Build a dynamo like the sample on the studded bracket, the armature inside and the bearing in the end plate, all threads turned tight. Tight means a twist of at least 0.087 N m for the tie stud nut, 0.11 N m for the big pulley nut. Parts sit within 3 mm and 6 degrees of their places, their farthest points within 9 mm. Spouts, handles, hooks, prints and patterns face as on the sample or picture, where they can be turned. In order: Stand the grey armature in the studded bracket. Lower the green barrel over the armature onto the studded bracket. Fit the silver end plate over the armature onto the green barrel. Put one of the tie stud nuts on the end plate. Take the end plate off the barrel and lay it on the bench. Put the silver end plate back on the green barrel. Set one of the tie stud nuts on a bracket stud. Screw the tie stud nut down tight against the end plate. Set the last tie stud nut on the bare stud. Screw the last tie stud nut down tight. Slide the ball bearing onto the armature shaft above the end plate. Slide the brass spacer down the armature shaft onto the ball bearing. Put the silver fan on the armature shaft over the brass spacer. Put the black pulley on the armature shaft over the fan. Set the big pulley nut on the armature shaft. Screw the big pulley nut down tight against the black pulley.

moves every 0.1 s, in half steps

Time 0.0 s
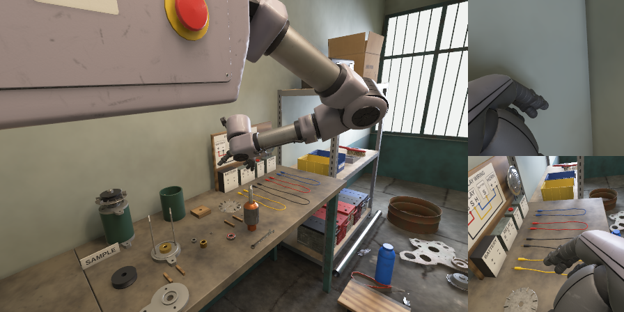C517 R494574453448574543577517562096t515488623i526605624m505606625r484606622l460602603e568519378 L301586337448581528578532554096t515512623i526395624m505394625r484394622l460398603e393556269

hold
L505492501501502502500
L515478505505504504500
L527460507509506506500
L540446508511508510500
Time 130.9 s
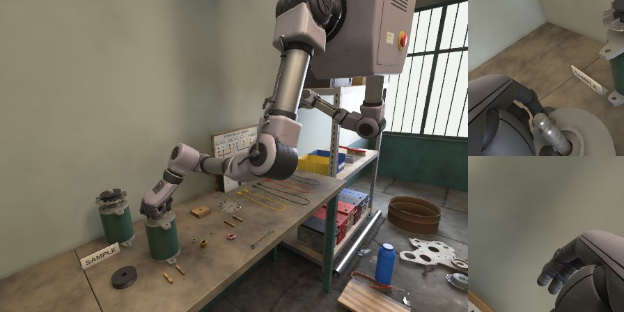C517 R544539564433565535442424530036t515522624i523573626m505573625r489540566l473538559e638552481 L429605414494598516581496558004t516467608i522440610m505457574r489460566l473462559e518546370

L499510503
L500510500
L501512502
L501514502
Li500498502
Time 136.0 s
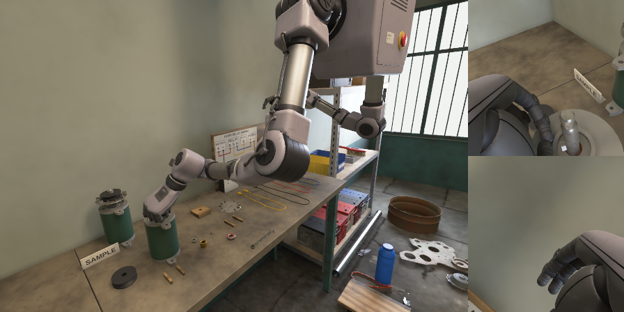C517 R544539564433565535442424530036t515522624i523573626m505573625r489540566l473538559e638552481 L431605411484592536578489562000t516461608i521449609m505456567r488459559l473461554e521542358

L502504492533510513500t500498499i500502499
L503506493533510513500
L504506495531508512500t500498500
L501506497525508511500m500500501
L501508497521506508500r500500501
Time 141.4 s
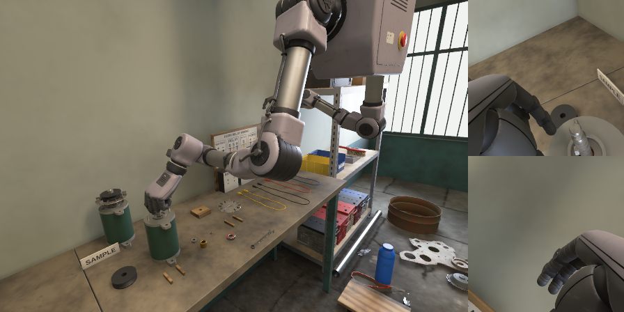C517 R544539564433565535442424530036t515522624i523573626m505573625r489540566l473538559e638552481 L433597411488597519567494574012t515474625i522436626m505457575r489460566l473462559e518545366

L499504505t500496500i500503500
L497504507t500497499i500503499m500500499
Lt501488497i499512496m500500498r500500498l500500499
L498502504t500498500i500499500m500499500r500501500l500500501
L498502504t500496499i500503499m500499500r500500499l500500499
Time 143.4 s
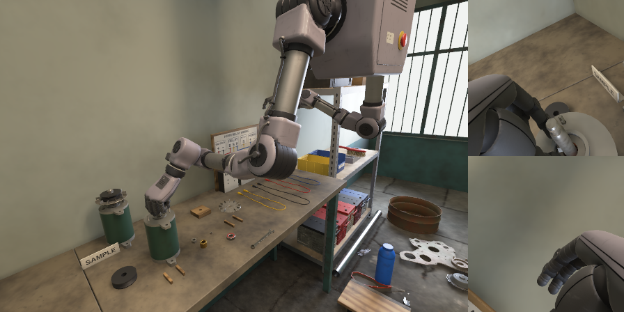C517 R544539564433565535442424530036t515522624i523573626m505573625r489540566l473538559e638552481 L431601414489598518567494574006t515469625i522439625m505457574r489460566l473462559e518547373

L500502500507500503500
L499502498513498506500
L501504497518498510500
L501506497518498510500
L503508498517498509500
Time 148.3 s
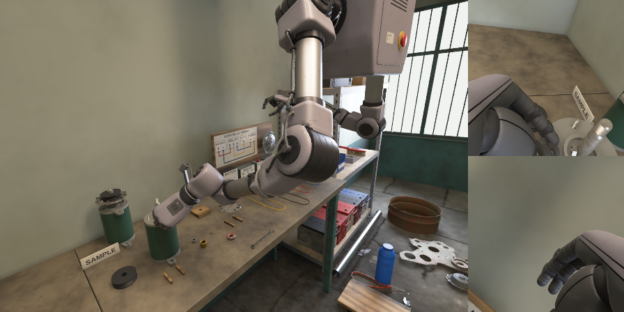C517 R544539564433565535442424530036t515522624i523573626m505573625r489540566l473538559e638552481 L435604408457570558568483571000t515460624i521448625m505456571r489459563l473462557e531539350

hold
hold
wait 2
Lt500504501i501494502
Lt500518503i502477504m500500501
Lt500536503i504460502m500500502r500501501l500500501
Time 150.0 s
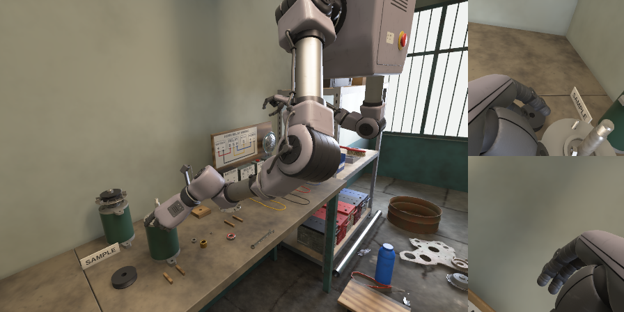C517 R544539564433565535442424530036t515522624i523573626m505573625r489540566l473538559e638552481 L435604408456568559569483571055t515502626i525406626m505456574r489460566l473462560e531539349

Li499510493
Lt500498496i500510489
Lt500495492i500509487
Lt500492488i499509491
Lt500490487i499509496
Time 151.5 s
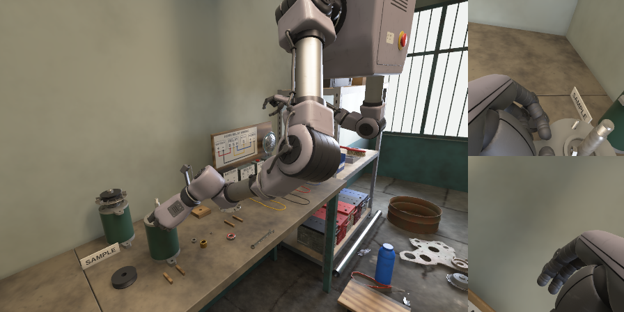C517 R544539564433565535442424530036t515522624i523573626m505573625r489540566l473538559e638552481 L435604408456568559569483571001t516468606i521447606m505457573r489460565l473463559e531539349

Li500495502r500500501l500500501
L500498500t499498501i500497501
L500496500t500498500
L500494500
L500494500
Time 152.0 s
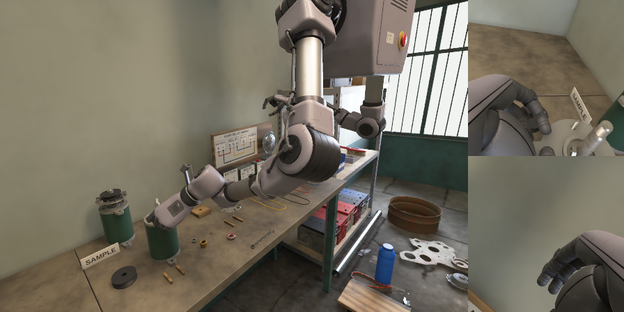C517 R544539564433565535442424530036t515522624i523573626m505573625r489540566l473538559e638552481 L435603408456568559569483571004t515468608i522440610m505456574r489460566l473463560e531538349

L500494500
L502494499
hold
L500496500
L498494501
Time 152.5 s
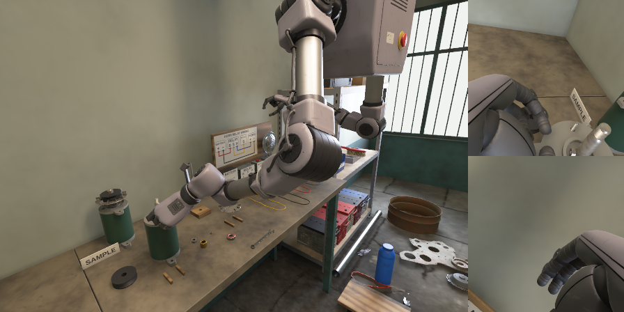C517 R544539564433565535442424530036t515522624i523573626m505573625r489540566l473538559e638552481 L435602408456568559569483571004t516468608i522440610m505456574r489460566l473463560e531538348

L500492500
L500494500499502498500
L498496501
L497498502493502497500
L496498505490502495500
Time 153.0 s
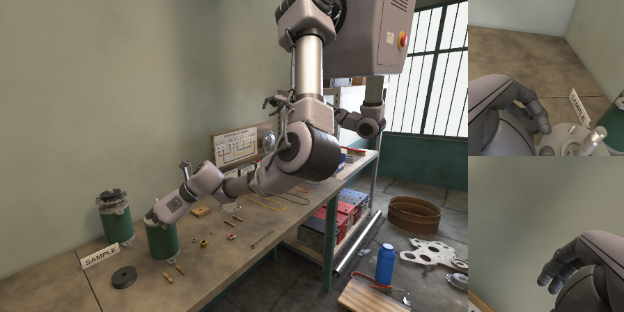C517 R544539564433565535442424530036t515522624i523573626m505573625r489540566l473538559e638552481 L435601408458570558569484570004t516468608i522440610m505456574r489460566l473463560e530537348

L495500508487502494500
L495500508487504494500
L496502505487504494500
L494500506485504495500
L495500508485504495500
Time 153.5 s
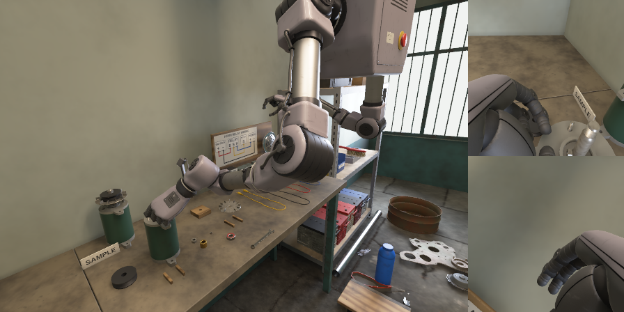C517 R544539564433565535442424530036t515522624i523573626m505573625r489540566l473538559e638552481 L434601409463578550571488570004t516468608i522440610m505456574r489460566l473463560e528539351

L495500508487504494500
L495500508486504492500
L495500508486504492500
L495500508487504494500
L494502506487504494500
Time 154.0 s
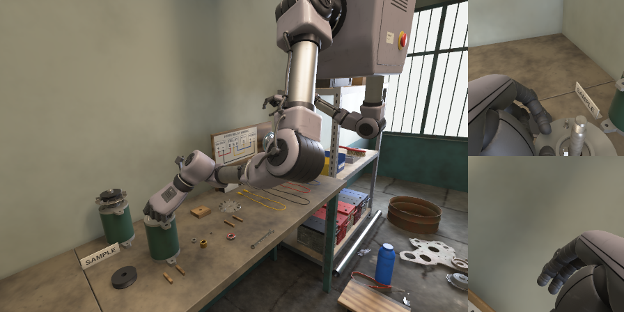C517 R544539564433565535442424530036t515522624i523573626m505573625r489540566l473538559e638552481 L433601411470586542573492568004t516468608i522440610m505456574r489460566l473463560e526542355

L494502506484504493500
L495502508484504493500
L495504508484502493500
L495506508483500491500
L495508510482498490500
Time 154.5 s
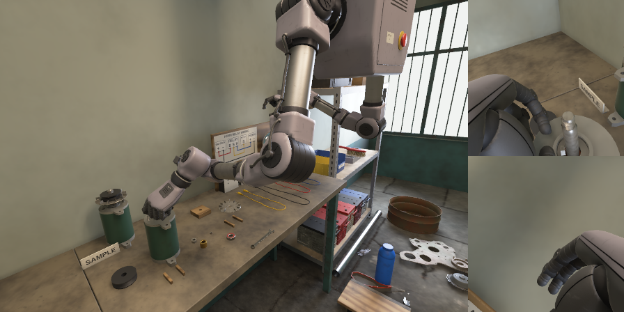C517 R544539564433565535442424530036t515522624i523573626m505573625r489540566l473538559e638552481 L432603412476592530574497567004t516468608i522440610m505456574r489460566l473463560e524545362

L495508510479498489500
L495510510480498491500
L495510508483498491500
L497510507489500493500
L498510504492500495500
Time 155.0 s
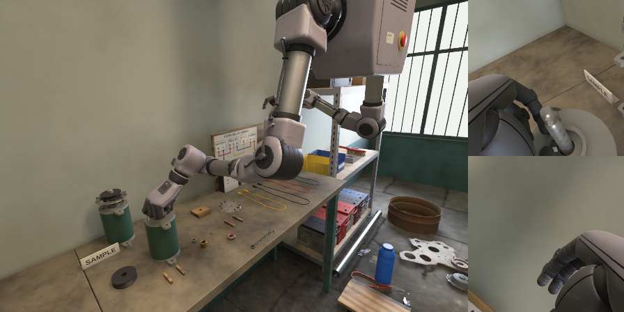C517 R544539564433565535442424530036t515522624i523573626m505573625r489540566l473538559e638552481 L431605414484597516573501568004t516468608i522440610m505456574r489460566l473463560e521548373

L499510503
L499510503
L498506501
L498504501
hold
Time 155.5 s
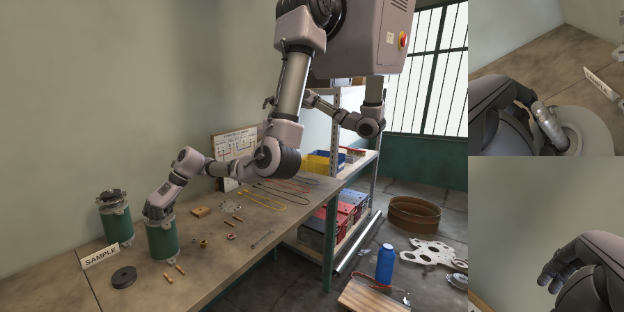C517 R544539564433565535442424530036t515522624i523573626m505573625r489540566l473538559e638552481 L430607415485598514573502568004t516468608i522440610m505456574r489460566l473463560e521548375

hold
Lt500500501
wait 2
L500502500
L500504500t500499500i500502500
Lt500496500i500505500
L500504500
Li500505500
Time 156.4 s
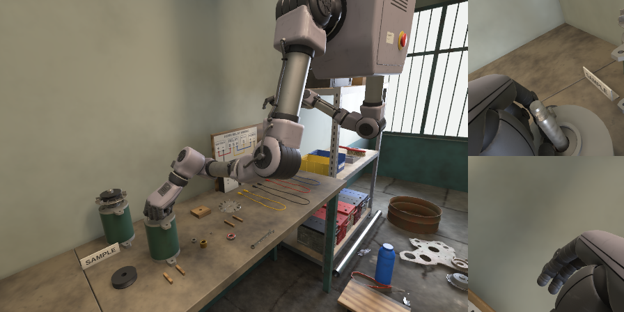C517 R544539564433565535442424530036t515522624i523573626m505573625r489540566l473538559e638552481 L430607415485598514573502568000t516464608i522444610m505456574r489460566l473463560e521548376

Lt500501501i500505500
Lt500500499i500502498l500500499
Lt500498498i500503497m500500497r500500497l500500498
Ll500500497
Lt500497500i500504499m500500497r500500497
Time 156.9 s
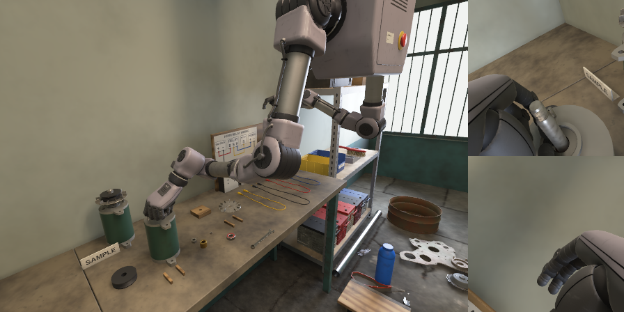C517 R544539564433565535442424530036t515522624i523573626m505573625r489540566l473538559e638552481 L430607415485598514573502568000t516465607i522445609m505456572r489460563l473463557e521548376

Lm500500497r500500497l500500498
hold
Lm500500497r500499498l500499498
L502502499
L502500499
L500494500t500496499m500500498r500499498l500499499
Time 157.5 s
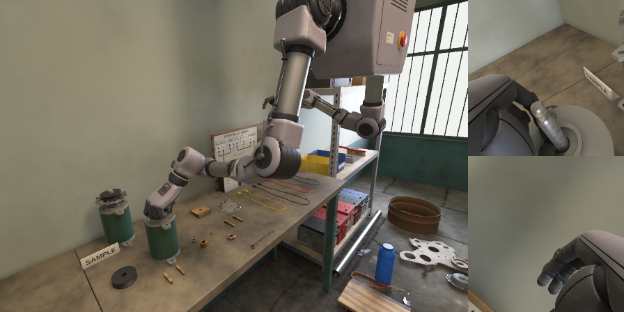C517 R544539564433565535442424530036t515522624i523573626m505573625r489540566l473538559e638552481 L430607415485598514573502568000t516465608i522445610m505456568r488459560l473462555e521548375

L502490499
L503490493504500502500m500499500r500500499
L505492490511502507500i500502499m500500501r500500501
L509498480521502511500l500500501
L512500477527504514500t500501501i500500501m500501508r500501507l500502506
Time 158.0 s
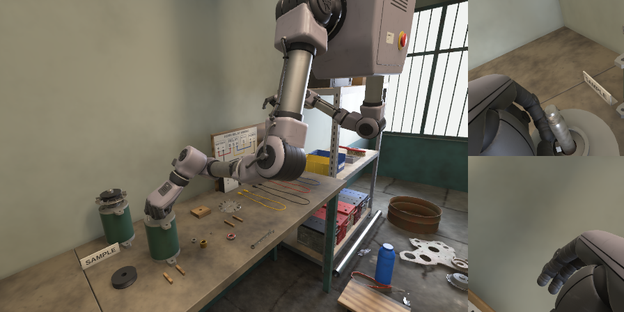C517 R544539564433565535442424530036t515522624i523573626m505573625r489540566l473538559e638552481 L431605413481596521574500568000t516461607i521449608m505456567r488458559l473461554e523547368

L512504477534508514500t500497501i500502501
L509506480536510513500r500501505
L508508486534512510500t500496500
L505506492525510506500t500499499i500502498m500500499
Lt501498499i500504498m500500497r500500498l500500498
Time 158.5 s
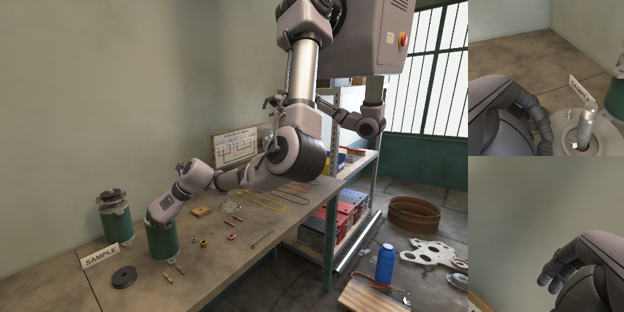C517 R544539564433565535442424530036t515522624i523573626m505573625r489540566l473538559e638552481 L433606409475584548579489560000t515460609i521449610m505457574r489460566l473463560e526539352

L500500500505502501500r500500497l500500497
L500500500m500500497r500500497
Lt500497499m500500497r500500497l500500498
Lr500499498l500499498
Li500502498
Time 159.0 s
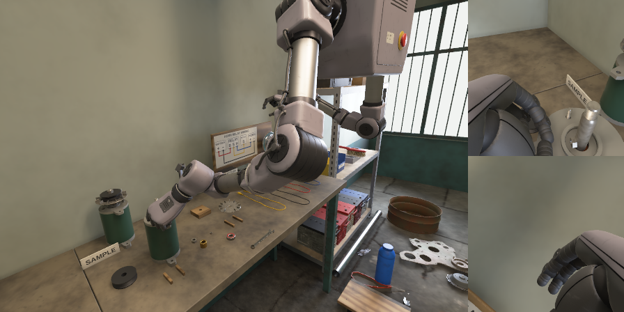C517 R544539564433565535442424530036t515522624i523573626m505573625r489540566l473538559e638552481 L433606409475583550580488559000t515460608i521450610m505457569r489459561l473462556e526539351

L499500503497500499500t500500499i500499499m500500501r500500501l500500501
L499498505492498498500t501505500i501493500m500500503r500501503l500500503
L496496509486496497500t501507500i501490500m500500505r500501504l500500504
L493496511482494494500l500500503
L492496514479494492500t500504500r500500502
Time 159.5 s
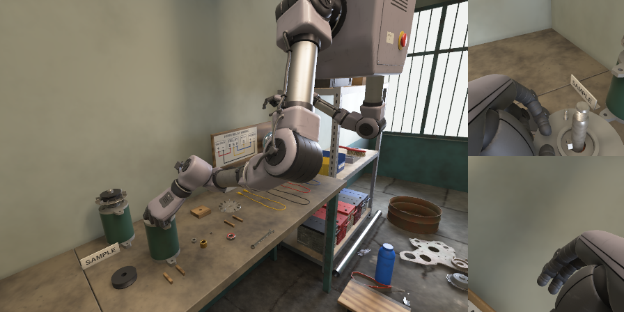C517 R544539564433565535442424530036t515522624i523573626m505573625r489540566l473538559e638552481 L432606411476588541578492563003t516466608i522440609m505457574r489460565l473462560e525541355

L492496514475492494500
L492496514475492494500
L493498516475494494500
L490498515477494493500
L494500513480494494500
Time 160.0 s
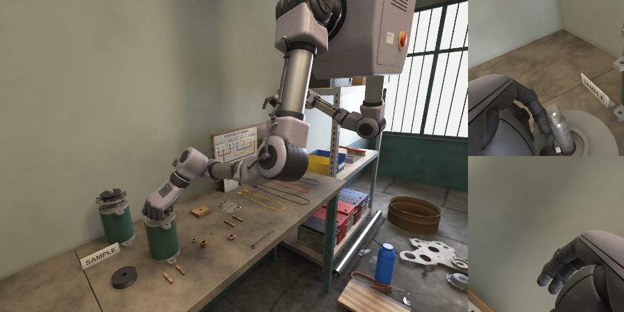C517 R544539564433565535442424530036t515522624i523573626m505573625r489540566l473538559e638552481 L431605414480596520574501568004t516468608i522440609m505457574r489460566l473462560e523547369

L495502510484494496500
L497506507489498497500
L498508504
L497508502
L498506501
